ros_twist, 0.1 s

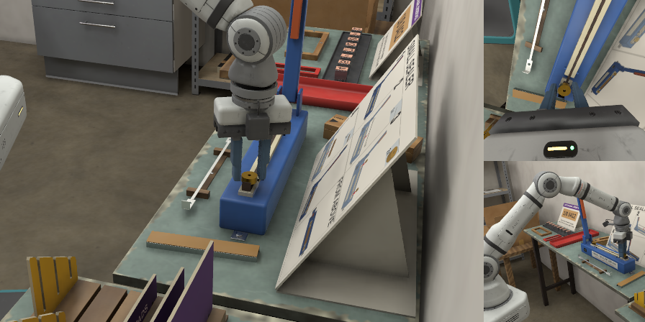R 618 -304 89, -1 1 -100, 99 12 -1, 30. Base. Camera 506 -1198 592, 10 88 -47, 100 -9 4

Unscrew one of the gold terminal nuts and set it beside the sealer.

twist: {linear: {x: 0.011, y: -0.003, z: -0.001}, angular: {x: -0.05, y: 0.02, z: -2.23}}
gripper: {position: 0.040}
cmd_vel: {linear: {x: 0.000, y: 0.000}, angular: {z: 0.00}}
